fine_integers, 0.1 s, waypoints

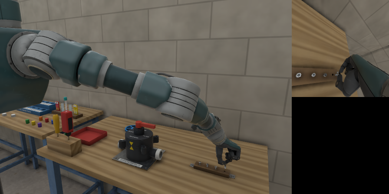R 554 -553 50, -9 -13 -99, 86 -51 -1, 0, tips 17 34 107, 19 55 108, 6 43 68, -10 41 61, -21 40 55. Base. Camera -266 -640 538, 84 49 -24, 50 -87 -1
55399,-55327,5026,26577,15254,-2226,0,1743,3448,10664,1867,5486,10810,632,4342,6826,-976,4127,6050,-2136,4033,5520,0,0,0

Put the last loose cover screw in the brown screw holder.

55445,-55253,4718,26557,15230,-2218,40,1796,3670,10520,1917,5199,10664,622,4342,6862,-990,4047,6154,-2103,4034,5525,42,37,1
